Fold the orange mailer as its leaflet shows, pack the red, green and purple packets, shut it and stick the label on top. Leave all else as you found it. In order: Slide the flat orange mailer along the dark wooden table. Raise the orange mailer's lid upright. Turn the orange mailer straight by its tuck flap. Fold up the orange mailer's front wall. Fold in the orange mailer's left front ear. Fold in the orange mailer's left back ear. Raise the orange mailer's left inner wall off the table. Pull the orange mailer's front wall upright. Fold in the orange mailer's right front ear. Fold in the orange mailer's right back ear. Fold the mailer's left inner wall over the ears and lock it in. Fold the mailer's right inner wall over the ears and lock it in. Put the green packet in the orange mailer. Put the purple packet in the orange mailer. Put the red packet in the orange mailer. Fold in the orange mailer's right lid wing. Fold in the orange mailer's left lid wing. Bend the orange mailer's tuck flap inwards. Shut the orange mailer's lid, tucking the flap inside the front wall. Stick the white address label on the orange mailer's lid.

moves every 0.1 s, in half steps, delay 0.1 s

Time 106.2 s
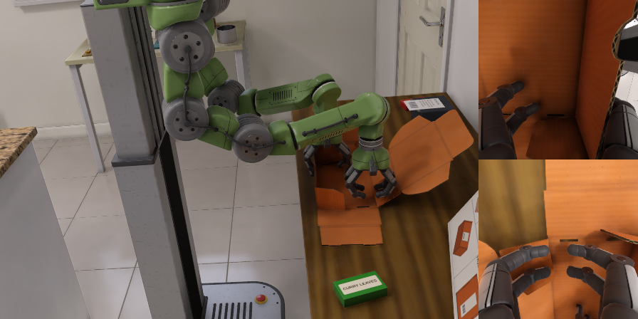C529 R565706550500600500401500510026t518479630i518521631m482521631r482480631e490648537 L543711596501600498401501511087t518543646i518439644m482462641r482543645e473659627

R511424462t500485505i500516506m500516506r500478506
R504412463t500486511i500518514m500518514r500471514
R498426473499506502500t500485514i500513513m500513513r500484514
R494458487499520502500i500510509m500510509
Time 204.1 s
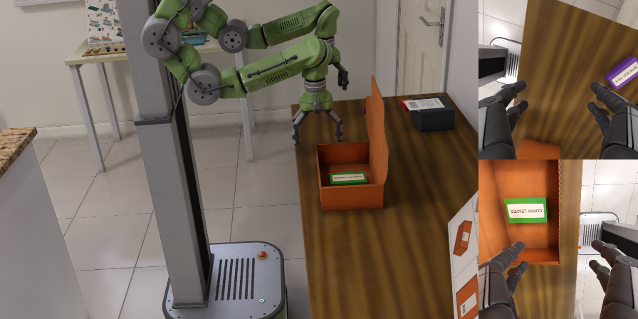C529 R537682595500600500400500505105t519440647i518561646m482560647r482440647e460632592 L560682685500600500596500528100t519558647i518442647m482442647r482558647e485630690

L567504520501464498500
L567506520501464498500
L569506521499464497500
L568510523499462497500
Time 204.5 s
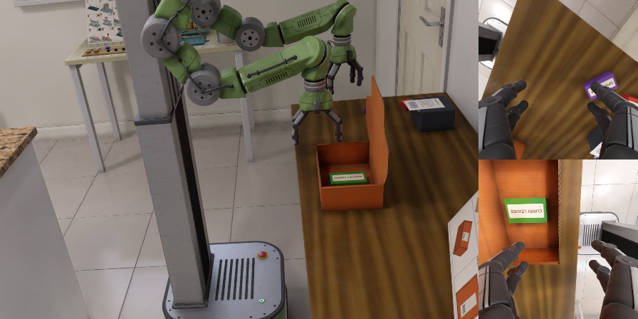C529 R537682595500600500400500505105t519440647i518561646m482560647r482440647e460632592 L574683689499600501585500552100t519558647i518442647m482442647r482558647e499629691

L568512523501462498500
L567518520501462498500
L567524520499464497500
L567532520499464497500
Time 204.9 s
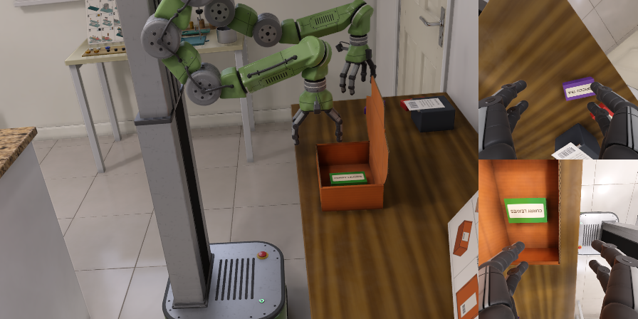C529 R537682595500600500400500505105t519440647i518561646m482560647r482440647e460632592 L588686694499600500568500573100t519558647i518442647m482442647r482558647e513627692

L563534520499466497500
L539524512501478498500
L513508506
hold
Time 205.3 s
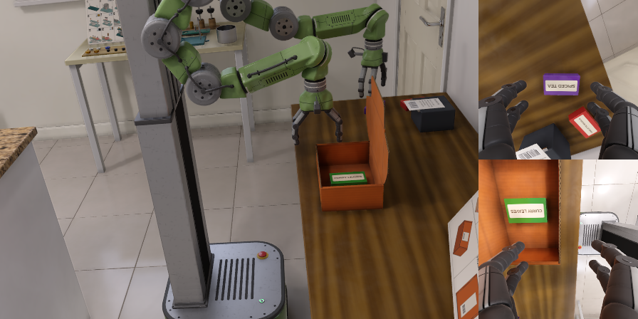C529 R537682595500600500400500505105t519440647i518561646m482560647r482440647e460632592 L599692697499600500552500585100t519558647i518442647m482442647r482558647e523624693

L496498500499500497500
hold
hold
L505530496t500499500i500501500m500502500r500499500
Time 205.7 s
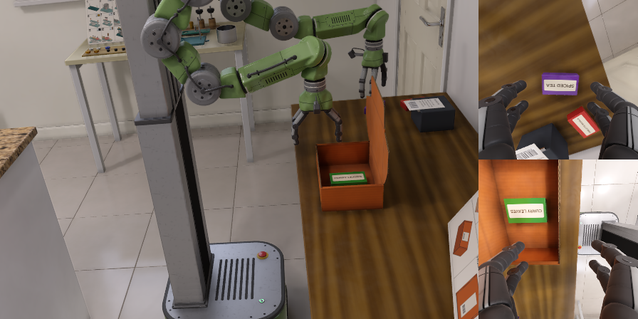C529 R536682595500600500400500505105t519440647i518561646m482560647r482440647e460632592 L599692697500600500552500585100t519558647i518442647m482442647r482558647e522624694

L510560495
L507568497
L503556499r500499500
L497546501
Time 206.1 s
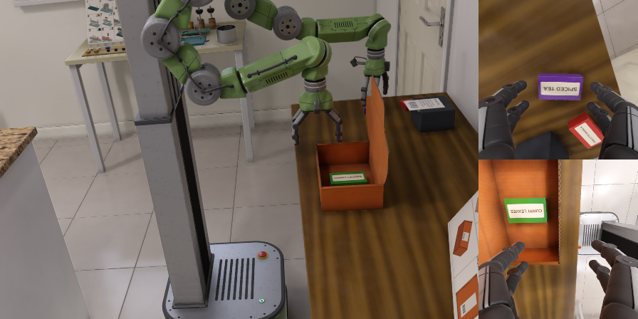C529 R537682595500600500400500505105t519440647i518561646m482560647r482440647e460632592 L601703697500600500552500585099t519557647i518443647m482443647r482558647e526624693

L497536501
L497520501
hold
hold
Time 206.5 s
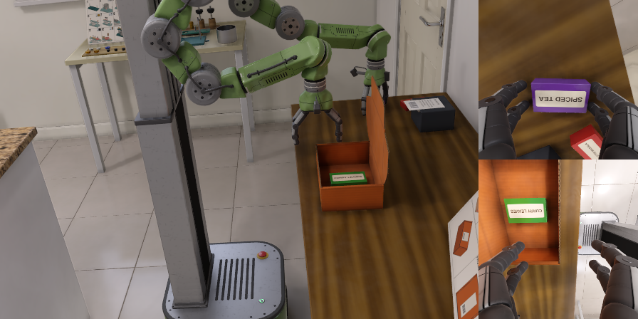C529 R537682595500600500400500505105t519440647i518561646m482560647r482440647e460632592 L601710697500600500552500585099t519557647i518443647m482443647r482557647e527624694

hold
hold
hold
L498496499
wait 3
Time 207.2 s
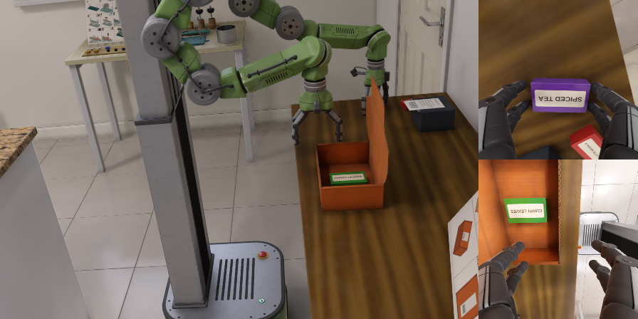C529 R537682595500600500400500505105t519440647i518561646m482560647r482440647e460632592 L601709697500600500552500585099t519557647i518443647m482443647r482557647e527624693

L497498501t500495500i500505500m500506500r500494500
Lt500489500i500511500m500511500r500489500
Lt500489500i500511500m500511500r500488500
Lt500492500i500504500m500505500r500495500
Lt500506500i500501500m500502500
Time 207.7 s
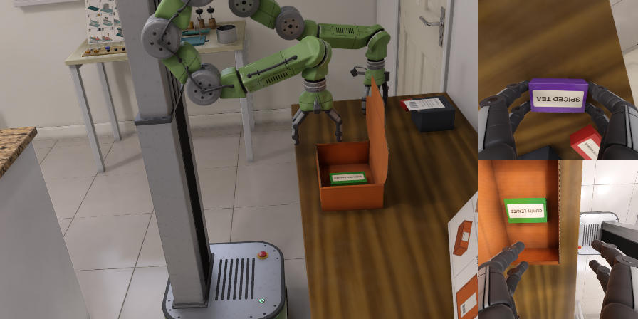C529 R537682595500600500400500505105t519440647i518561646m482560647r482440647e460632592 L601709697500600500552500585082t519548647i518450647m482451647r482549647e527624694

Lt500502500i500507500m500508500r500493500
Lt500497501i500513500m500514500r500488500
Lt500493500i500515499m500516499r500484499
hold
Lm500513499
Li500511500
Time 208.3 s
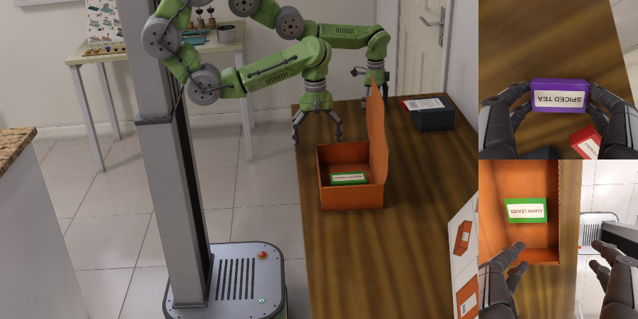C529 R537682595500600500400500505105t519440647i518561646m482560647r482440647e460632592 L601709697500600500552500585080t519550647i518454647m482454646r482549646e527624693

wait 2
L498468499
L498438499
L498410499
L493402500500502500500
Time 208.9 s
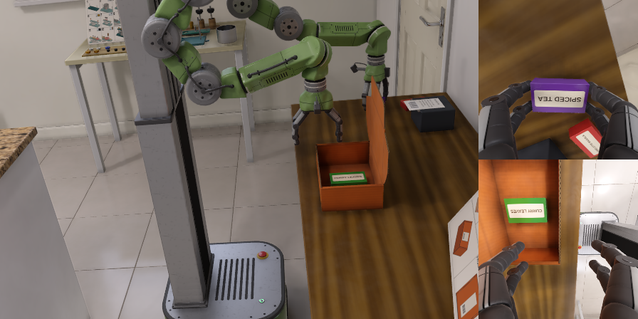C529 R537682595500600500400500505105t519440647i518561646m482560647r482440647e460632592 L601704697501600500552500585080t519550647i518454647m482454646r482549646e525625693

L479416496500514500500
L459442491501528503500
L432464482501536503500
L413474477501538503500
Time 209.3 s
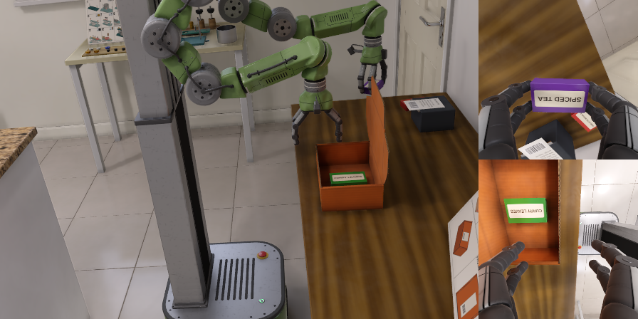C529 R537682595500600500400500505105t519440647i518561646m482560647r482440647e460632592 L596687695501600500563499578080t519550647i518454647m482454646r482549646e516626692

L404482477501538503500
L410484478500538500500
L418488478499538502500
L422492478501538503500
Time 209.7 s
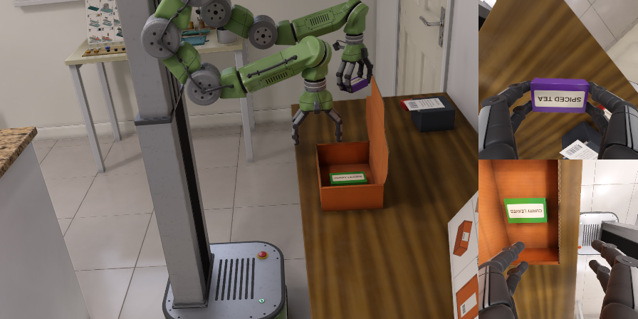C529 R536682595500600500400500505105t519440647i518561646m482560647r482440647e460632592 L578683691501600500581499559080t519550647i518454647m482454646r482549646e498630691

Re502502501 L425492480501540503500e432496496
L426494478499540502500
L426494478499538502500
L425494477501538503500
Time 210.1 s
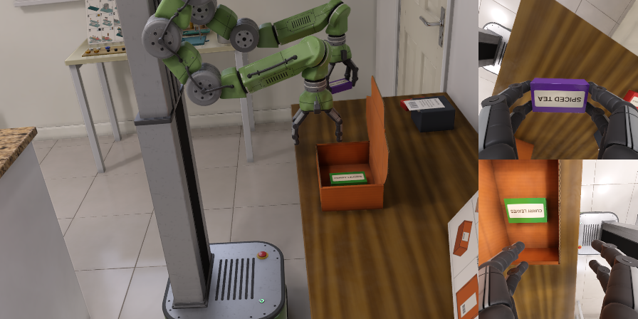C529 R537682595500600500400500505105t519440647i518561646m482560647r482440647e460632592 L563681686501600500594499534080t519550647i518454647m482454646r482549646e484630690

L426494478502538501500
L429496478500538500500
L431498479499536502500
L437498480499534502500
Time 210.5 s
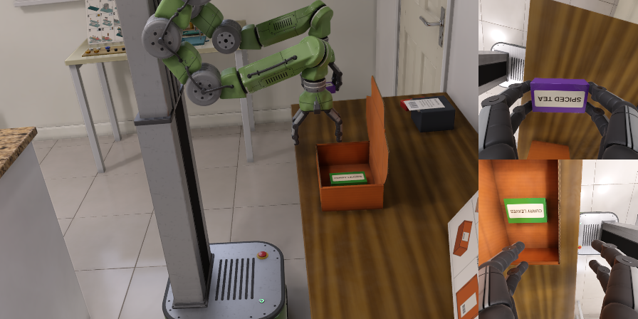C529 R536682595500600500400500505105t519440647i518561646m482560647r482440647e461632592 L548680682501600501600499508080t519550647i518454647m482454646r482549646e470629691

L459498487499522502500
L483498494
hold
hold
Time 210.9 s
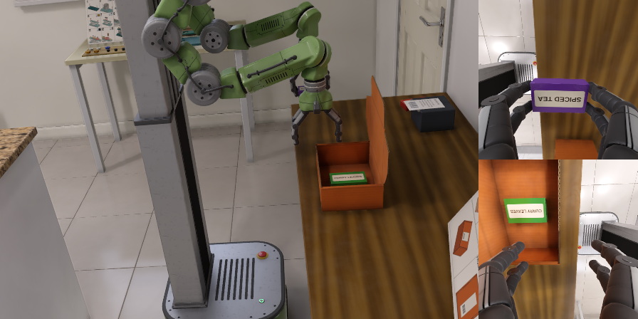C529 R536682595500600500400500505105t519440647i518561646m482560647r482440647e461632592 L541680679500600500600500495080t519550647i518454647m482454646r482549646e466629692

hold
L499500502
B499500503
B498501514
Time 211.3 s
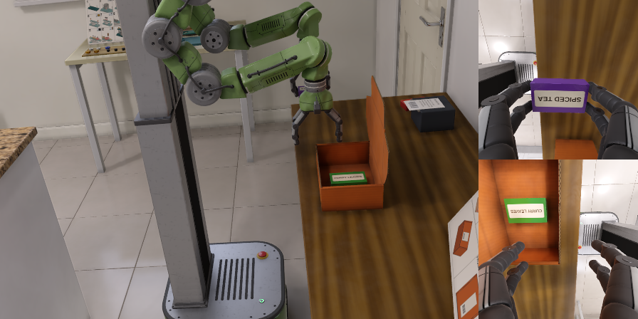C529 R537682595500600500400500505105t519440647i518561646m482560647r482440647e461632592 L541680679500600500600500495080t519550647i518454647m482454646r482549646e466629692

B496501529
B494502544
B492502556
B490503566
